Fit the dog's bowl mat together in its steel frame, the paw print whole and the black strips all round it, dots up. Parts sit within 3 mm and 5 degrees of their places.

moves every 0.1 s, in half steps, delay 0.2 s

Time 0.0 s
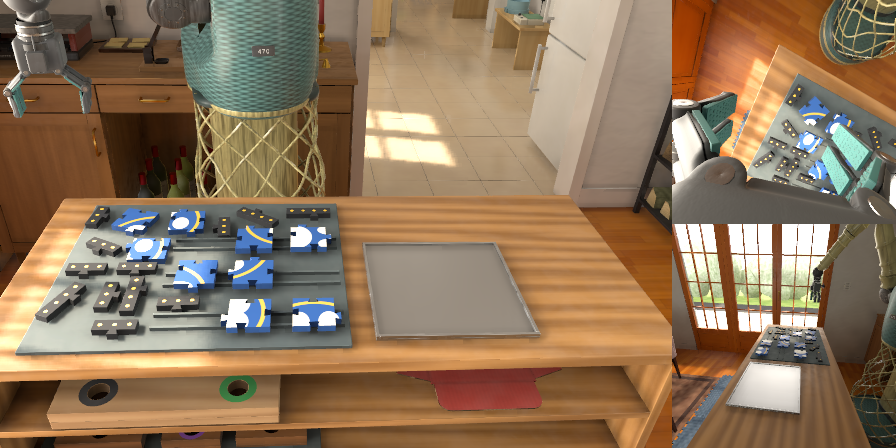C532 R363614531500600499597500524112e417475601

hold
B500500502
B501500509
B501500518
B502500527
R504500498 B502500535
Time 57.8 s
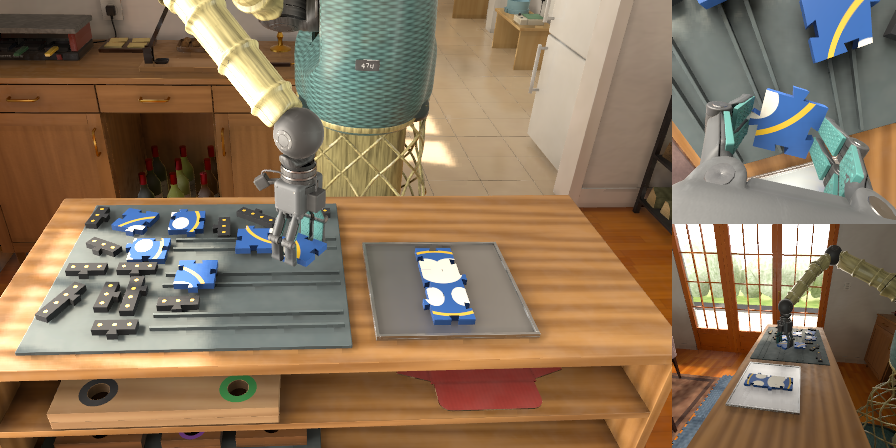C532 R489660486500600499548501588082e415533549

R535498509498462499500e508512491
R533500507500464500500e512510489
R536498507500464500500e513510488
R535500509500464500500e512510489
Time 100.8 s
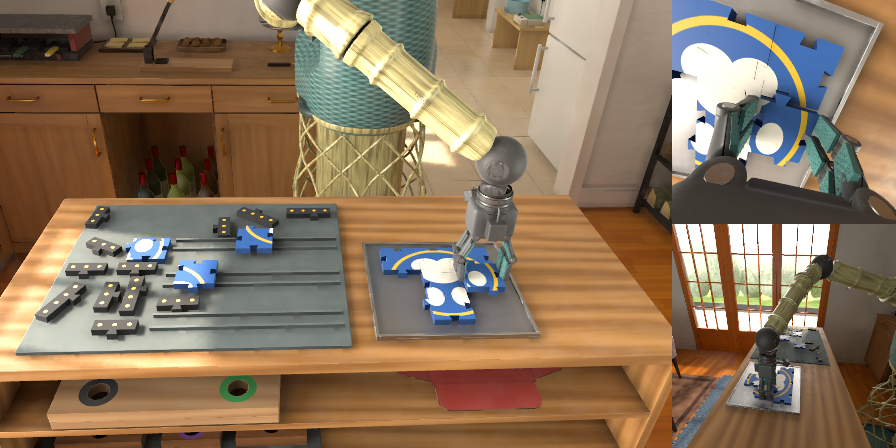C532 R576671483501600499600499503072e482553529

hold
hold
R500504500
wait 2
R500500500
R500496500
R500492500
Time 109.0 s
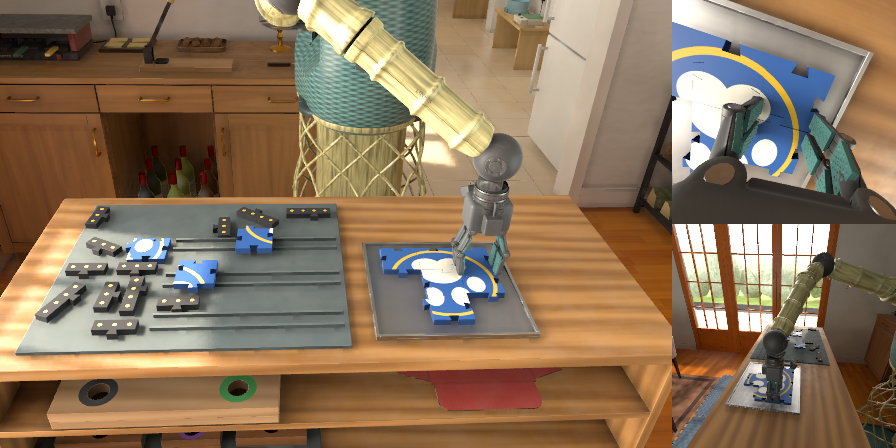C532 R576672490500600499600500504065e482550530

R497498500500500500517e491504498
R499488502e490498499
R500476500
R497466500
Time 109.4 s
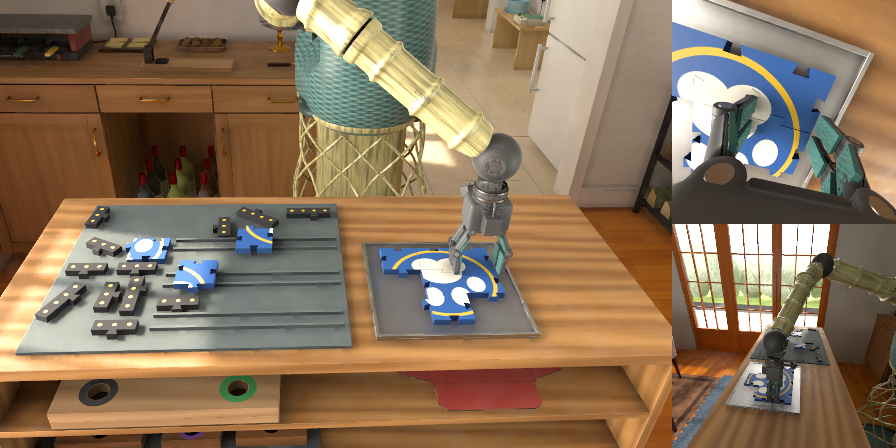C532 R575671490500600499600500504083e481550530

R493462499
R474462496
R453468497e452474507
R427478496e432480506
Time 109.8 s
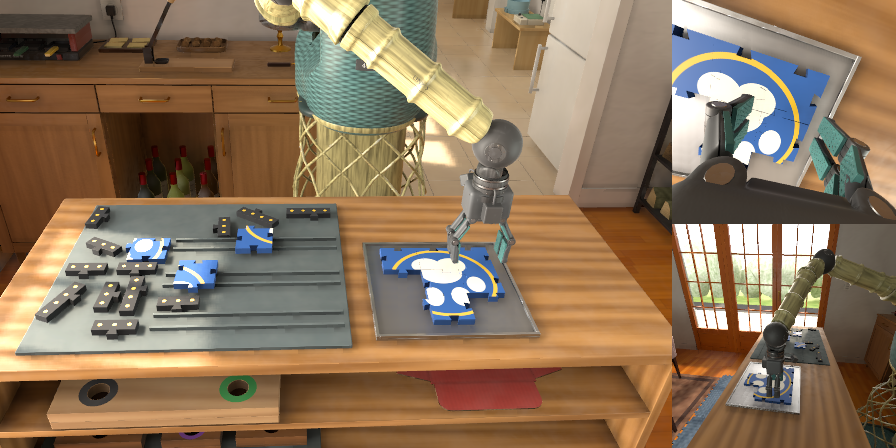C532 R573664490501600499600499504083e477545532

R409488493e421482506
R400494491e416482510
R399498493e416484513
R397500494e417490514
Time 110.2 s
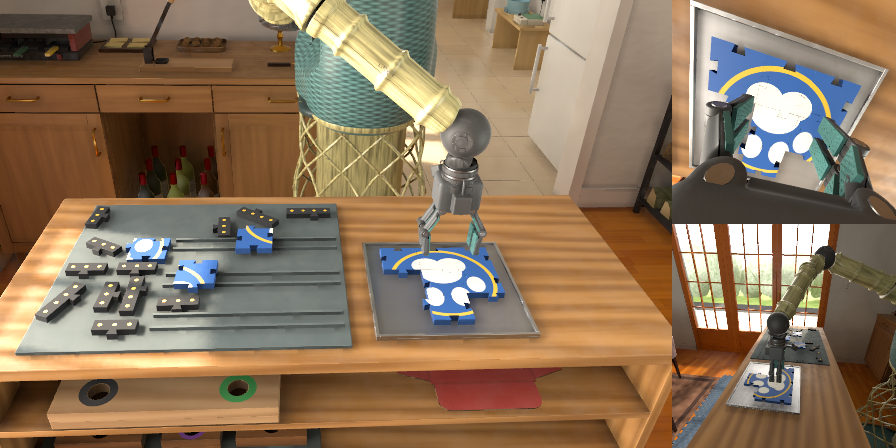C532 R554660488501600499600499504083e461540533

R396500493e416492515
R396500493e418492519
R397500491e419494521
R399500493e422496523
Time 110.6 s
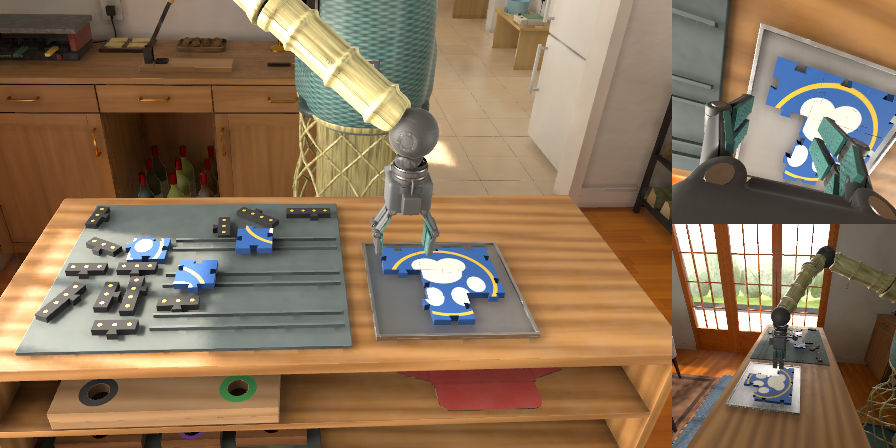C532 R531660487501600499600499504083e442538537

R397500491e423498526
R397502494e423500529
R397500491500498500500e424500530
R397500491e426502532
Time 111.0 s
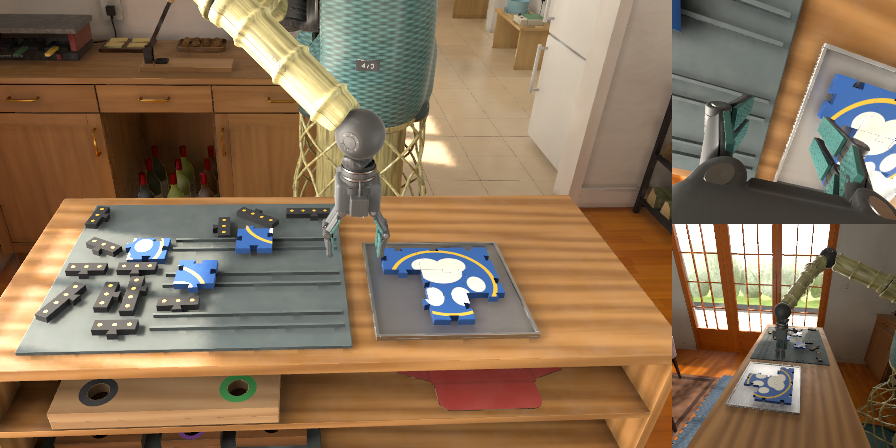C532 R508660485501600499600499504083e424537543

R399500493e430504533
R397500494e432506534
R397500491e432508537
R397500491e436508538
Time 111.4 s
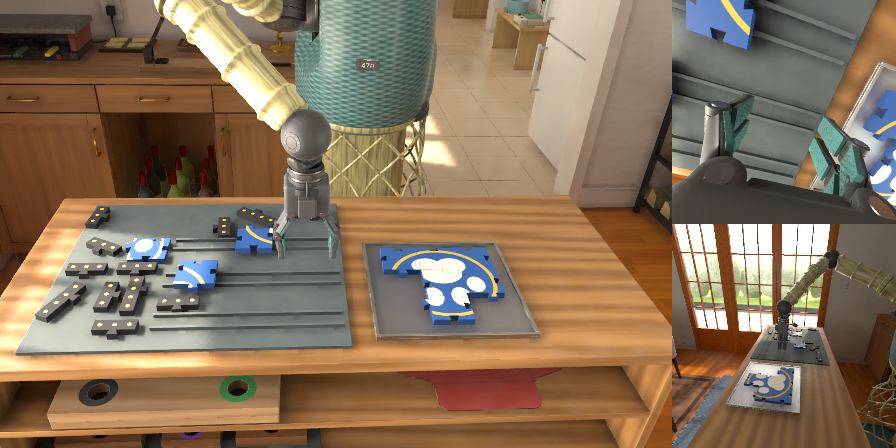C532 R485660483501600499600499505083e408538550

R399500493e439510538
R403498491e442510537
R409500493e449512535
R417504495e457510532
